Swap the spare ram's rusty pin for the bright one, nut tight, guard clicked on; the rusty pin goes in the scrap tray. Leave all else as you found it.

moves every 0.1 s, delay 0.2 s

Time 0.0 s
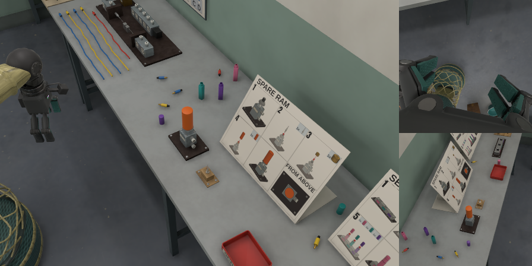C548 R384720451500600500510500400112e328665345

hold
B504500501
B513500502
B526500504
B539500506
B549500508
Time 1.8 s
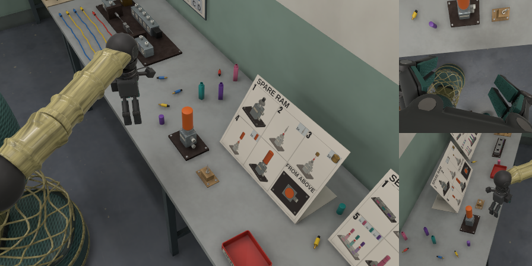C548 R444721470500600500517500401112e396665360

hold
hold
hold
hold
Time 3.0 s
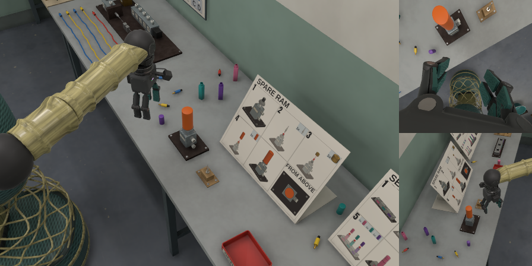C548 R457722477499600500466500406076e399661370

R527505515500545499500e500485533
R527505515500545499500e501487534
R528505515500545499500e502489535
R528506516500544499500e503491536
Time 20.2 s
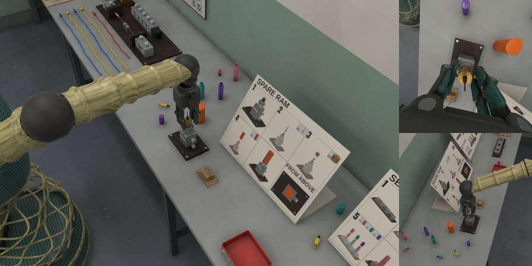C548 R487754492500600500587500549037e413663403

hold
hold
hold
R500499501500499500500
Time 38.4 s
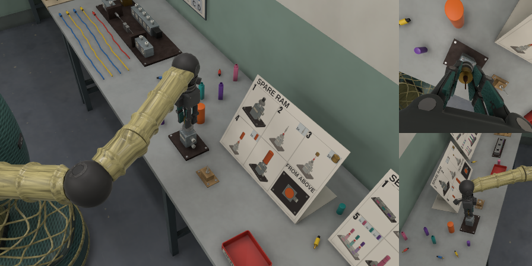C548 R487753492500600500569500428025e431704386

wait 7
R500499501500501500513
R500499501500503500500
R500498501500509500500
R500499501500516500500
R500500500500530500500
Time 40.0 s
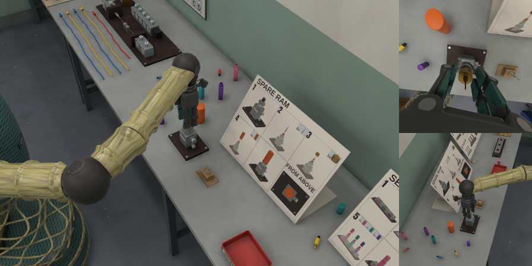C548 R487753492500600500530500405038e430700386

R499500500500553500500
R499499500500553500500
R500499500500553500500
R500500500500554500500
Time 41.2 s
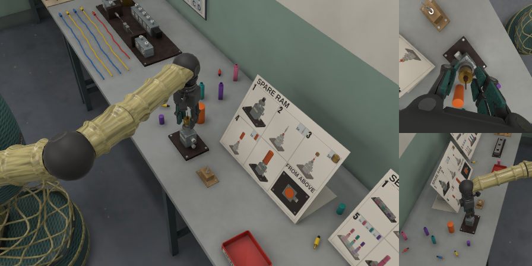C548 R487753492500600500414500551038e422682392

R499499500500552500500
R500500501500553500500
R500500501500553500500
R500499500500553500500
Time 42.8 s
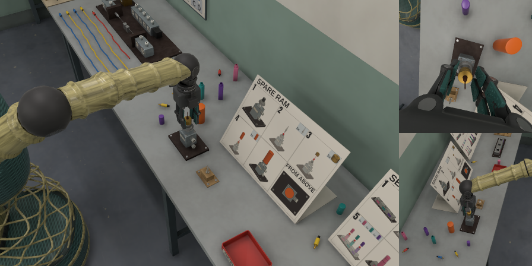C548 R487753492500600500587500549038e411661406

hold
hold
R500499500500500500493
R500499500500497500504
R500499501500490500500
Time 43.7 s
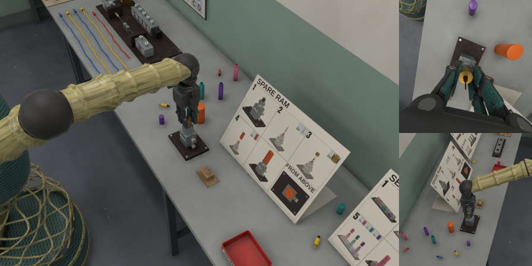C548 R487753492500600500577500563025e412663404

R500499501500447500500
R500499501500446500500
R500499501500447500500
R500499501500447500500
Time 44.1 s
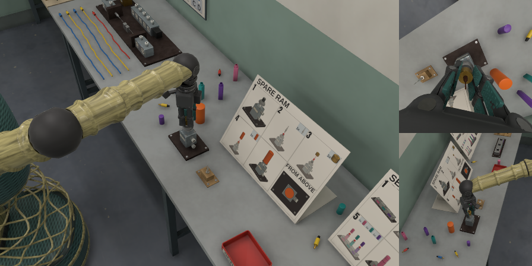C548 R487753492500600500511500599025e417671397

R500499500500447500500
R500499500500447500500
R500499500500446500500
R500499501500447500500
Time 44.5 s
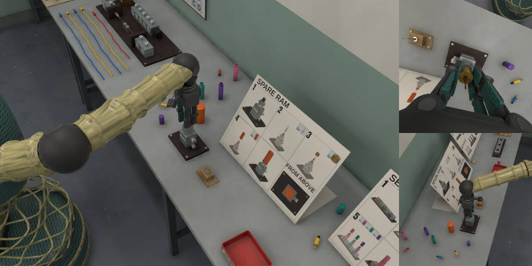C548 R487753492500600500429500570025e422681392

R500499501500447500500
R500499501500447500500
R500498500500447500500
R500498500500447500500
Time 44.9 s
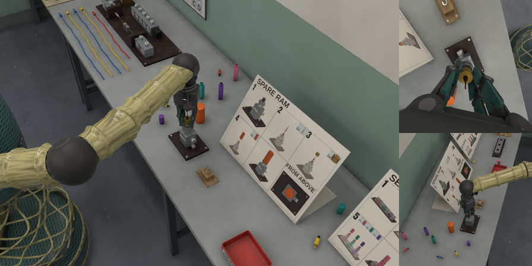C548 R487753492500600500400500508025e424687389

R501498500500447500500
R501498501500447500500
R501498501500447500500
R501498501500447500500
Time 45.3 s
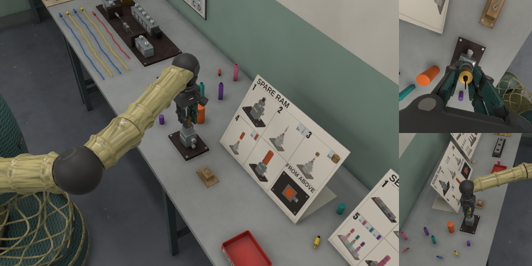C548 R487753492500600500425500434025e427693387

R501498501500447500500
R501498501500449500500
R501498501500449499500
R500498501500449499500
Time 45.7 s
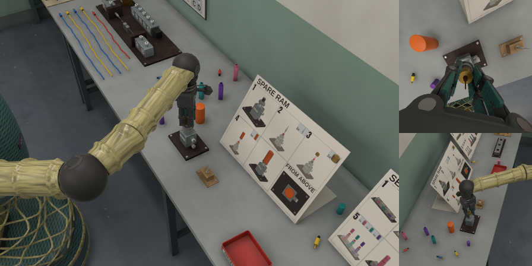C548 R487753492500600500495500400025e429699387

R500500501500456500500
R500500501500474500500
hold
hold
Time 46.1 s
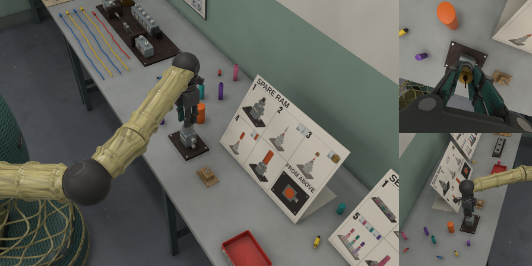C548 R487752492500600500564500423025e430703386

R500494501
R500487501
R500478501500501500500
R499473500500502500500
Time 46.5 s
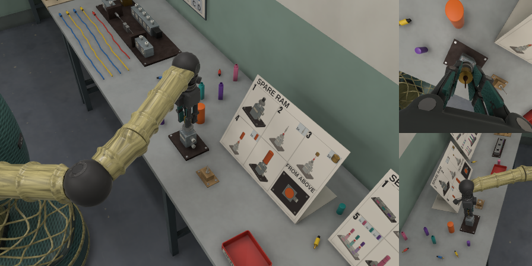C548 R487752492500600500569500428025e430703386

R499470500500503500500
R499469499500503500500
R496477491500503500500
R491488482500503500500
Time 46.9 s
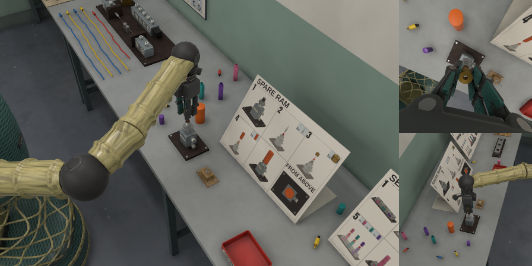C548 R487741492500600500567500426025e429698388

R486503470500504500500
R483515463500506501500
R482525462500507501500e489516458
R483531465500507501500
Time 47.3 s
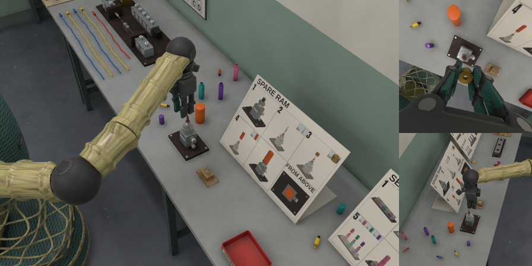C548 R483735485501600500563500423025e425695380

R486538470499507501500
R488542475500507501500
R491546481500507500500
R493548486500506500500
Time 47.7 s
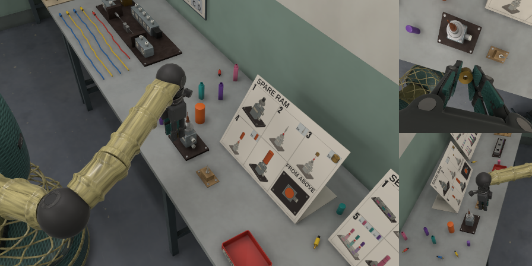C548 R476749469500600500555500416025e421702363

R496546492500505500500
R498542497500504500500
R499532500500503500500
R499523500500502500500
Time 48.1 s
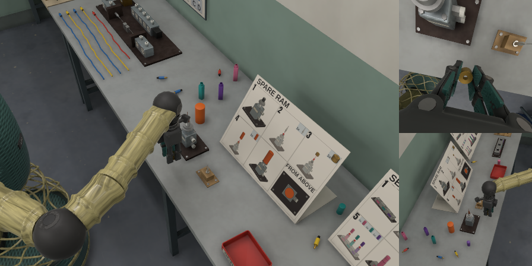C548 R473769463500600500547500412025e419711355

R500515500e502510499
R500511501
R500506501
hold
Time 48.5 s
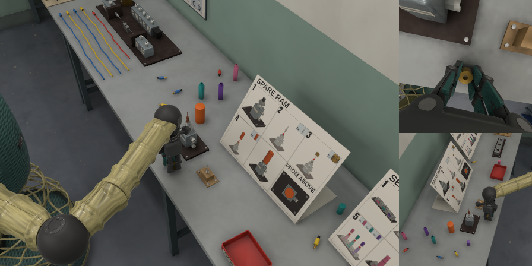C548 R473781463500600500544500410025e420715355

hold
R500500500
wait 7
R500500500500500500517
hold
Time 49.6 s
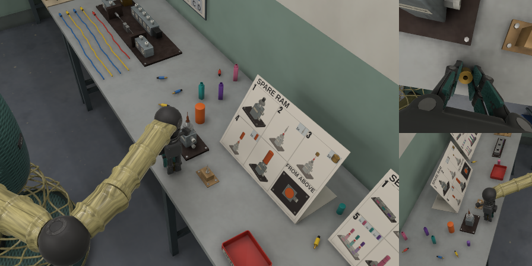C548 R473782463500600500544500410025e420716355

hold
hold
hold
hold
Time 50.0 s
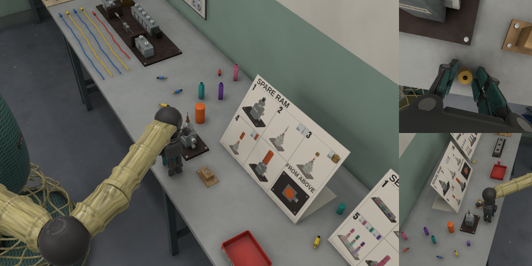C548 R473782463500600500544500410042e420716355

R500497501
R499489501
R499478501500501500500
R500464501500503500500
R501455502500504500500
R503451506500505500500
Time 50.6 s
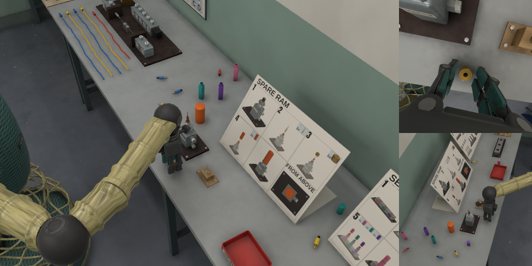C548 R473775463500600500543500410042e419712355

R505451510499506500500
R509454516499507500500
R513457522500507500500e508482527
R517463528500507500500
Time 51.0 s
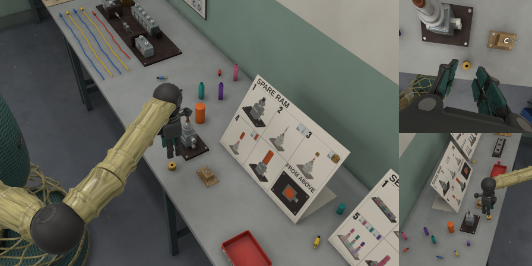C548 R474757465500600500536500407042e419704358

R519468533500507500500
R521475538500507500500
R522483538500506500500
R521494534500505499500
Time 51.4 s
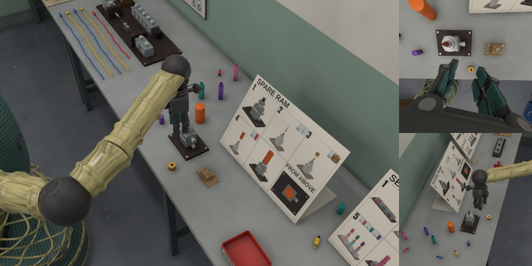C548 R483738479500600500525500403042e424695377

R517504529500504499500
R510515518
R505523508500502499500
R502527501
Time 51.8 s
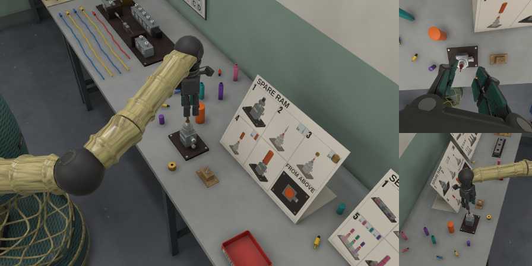C548 R490737492499600500518500402042e428695391

R500525500
R500521500
R500516499
hold
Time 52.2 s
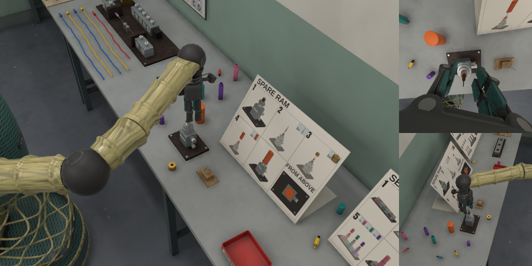C548 R491746493500600500517500401042e430698390

R499501500
hold
hold
hold
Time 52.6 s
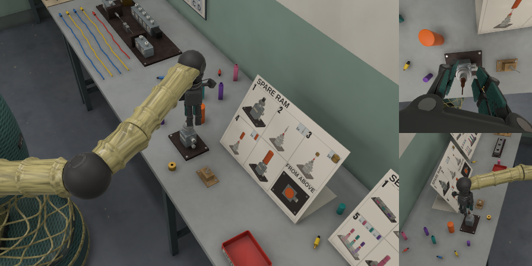C548 R491751493500600500517500401042e430700389

R500500501500500500460
R500500501500500500460
R500500500500500500463
hold
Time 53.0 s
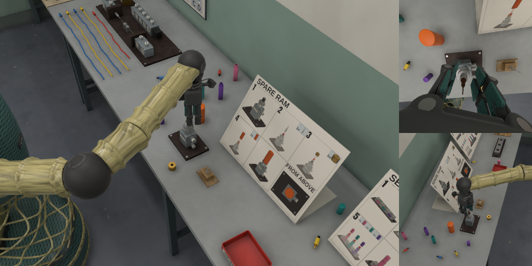C548 R491751493500600500517500401028e430700389

hold
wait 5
R499498501
R499490501
R500481500
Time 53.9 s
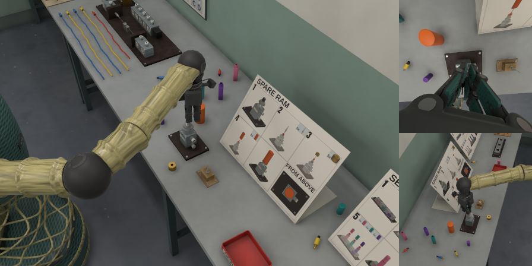C548 R491751493500600500517500401007e430700389

R500475499
R503475493
R509478479500501499500
R515481465500502498500
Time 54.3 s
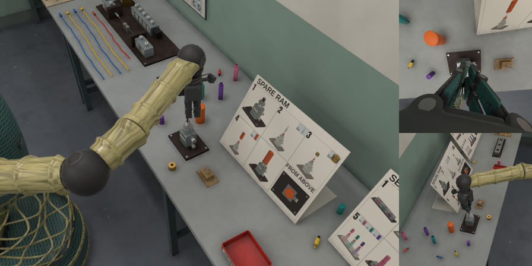C548 R491744493500600500517500401007e429697390

R519485455500503498500
R520491451500504498500
R521495450500504498500
R521496449500503497500
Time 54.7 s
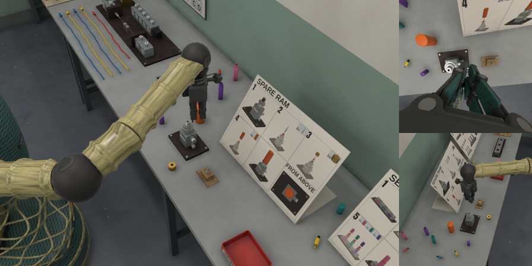C548 R498735477503600501513500401007e425695379

R521497449500504497500
R521498450500504496500
R521500450499504496500
R520502450499504497500e491509477
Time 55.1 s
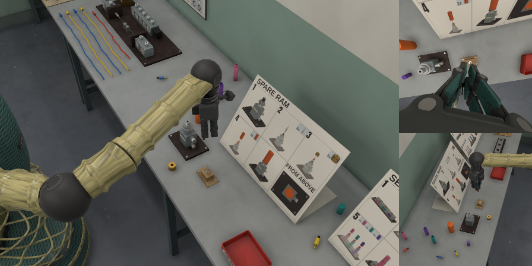C548 R507734457506600501508501400007e422696370

R521503450500505497500
R521504450500505496500
R521505450499504496500
R520506451499504496500
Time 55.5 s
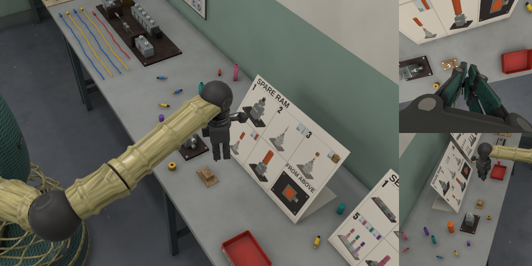C548 R516735435511599501502500400007e418699360

R521508451499505496500
R521510450500505496500
R520513451500504496500
R520515452499504496500
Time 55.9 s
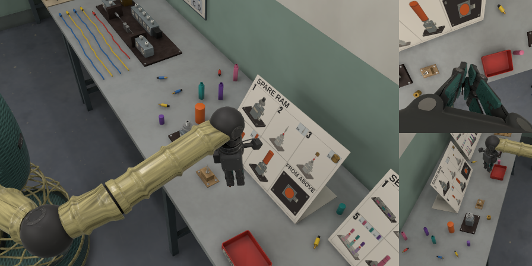C548 R525737413516599499495500400007e414703353

R519518454499504497500
R519522455499504497500
R517528458499504497500
R515534465499503497500
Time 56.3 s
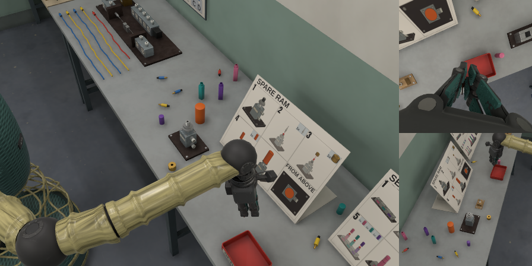C548 R534744392520598498489501401007e413707348

R510541477499502497500e499521490
R505543489499502498500e499521491
R502538497499502498500e498517492
R500528500
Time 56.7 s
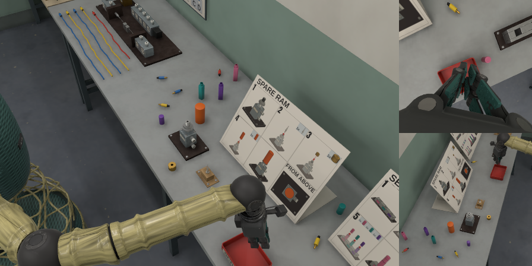C548 R541759376524597496484500401007e412715344

R499520501
R499513501
R499506501
R499501501
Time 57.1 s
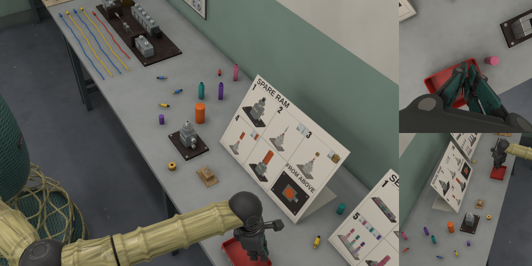C548 R542773375525597495483500402007e412720342

hold
hold
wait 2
R500499502
hold
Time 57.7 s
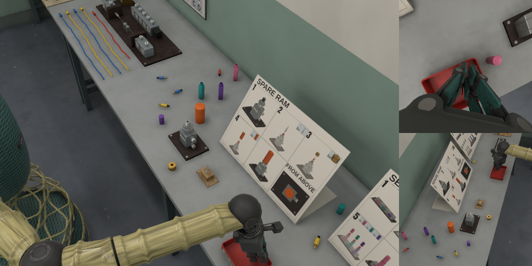C548 R541774375525597495483500402007e412721341

hold
R499498501500500500527
hold
hold
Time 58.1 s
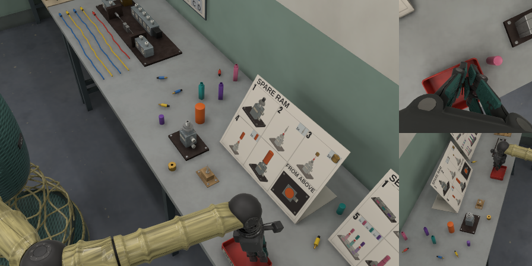C548 R542774375525597495483500402007e412721341

R500500500
hold
R500499501
R499497501
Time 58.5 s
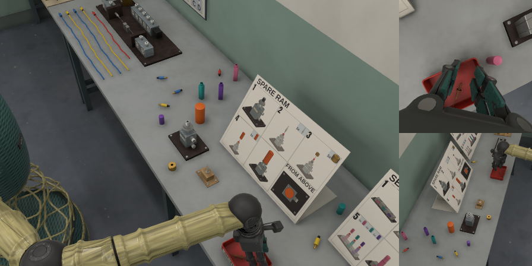C548 R542774375525597495483500402034e412721341

R499491501
R500482500
R500473501
R499466503500499501500
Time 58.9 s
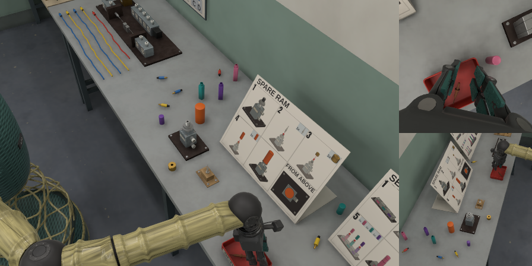C548 R541772375525597495483500402034e412720341

R495466512500498502500
R490470525500497502500
R485476537501496503500
R482483544501496504500
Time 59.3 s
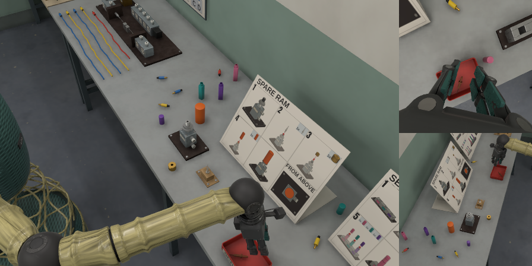C548 R540759379524597496485500401034e412715344

R481488547500495504500
R480492548500494505500
R479494548501494506500
R480496549501494505500e508497513
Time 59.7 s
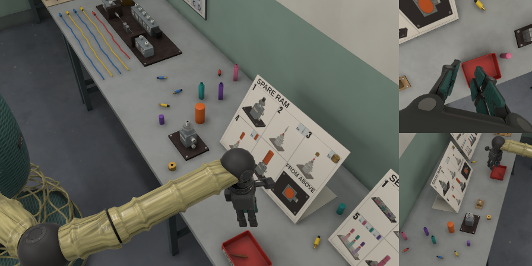C548 R531751400518598498493500400034e414709348

R480498550500494505500e509498515
R481500549500494505500
R480502549500494505500
R480504548500494505500
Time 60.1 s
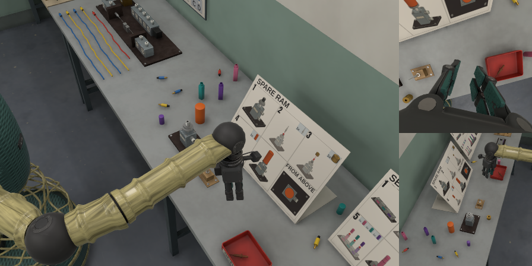C548 R522750421511599500502500400034e417707354

R480506548500494505500
R481509547500495505500
R482514543500496504500
R484519538500497503500
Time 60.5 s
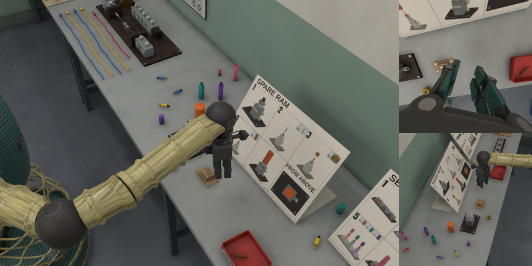C548 R514753442504600500510499401034e422706362

R489524526500497503500
R495527513
R498525504501499501500
R499519501
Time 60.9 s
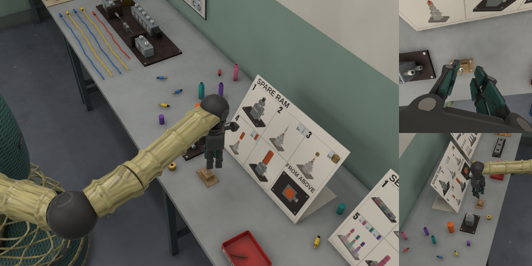C548 R509762453500600499514499401034e424708367

R500511500
hold
hold
hold
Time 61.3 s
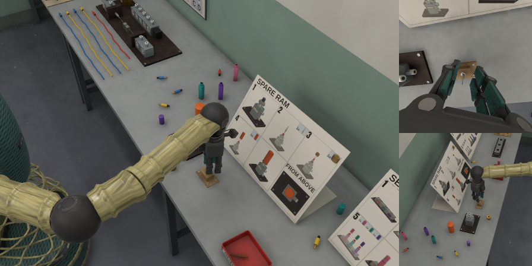C548 R509769454500600500515500401034e425711367

hold
R501506502
R501512503
R501514502
R500511500
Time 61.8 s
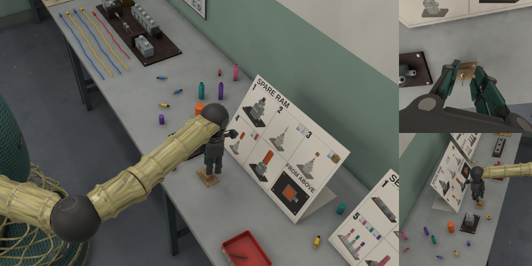C548 R509772454500600500515500401034e426713367

R500505500
hold
hold
hold
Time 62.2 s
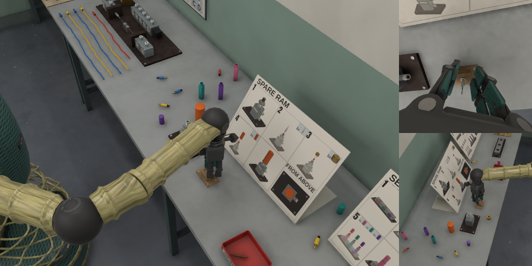C548 R509775454500600500515500401034e426714367

R499500500500500500466
hold
hold
R500499501
hold
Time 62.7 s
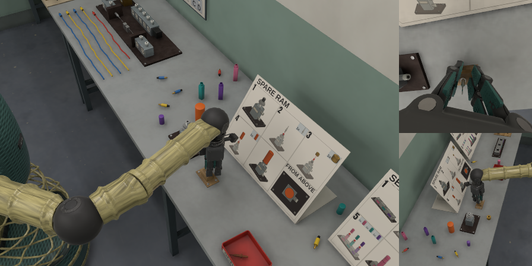C548 R509775454500600500515500401010e426714367

hold
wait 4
R500495500
R500487500e500499500
R499478501
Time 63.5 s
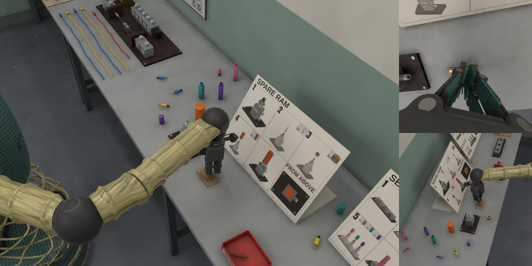C548 R509775454500600500515500401007e426714367

R499472501500499500500
R498464504500498500500
R496457509499496500500
R493453516499495500500
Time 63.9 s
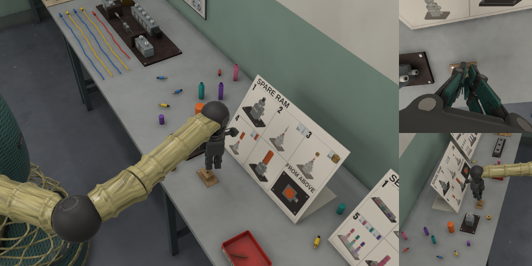C548 R509766454500600500515500401007e426711367

R489456524500495500500
R486462531500495500500
R484469536500495500500
R481475541500494500500
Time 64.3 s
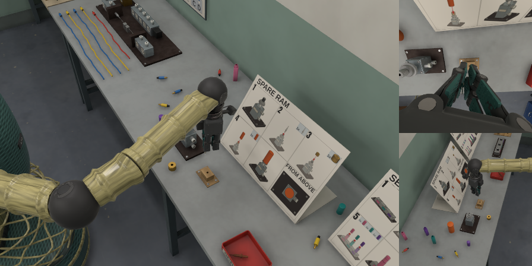C548 R506745462500600500523500403007e425701374

R480482544500494500500
R480490545500495500500
R480498544500496500500
R483507537500496501500
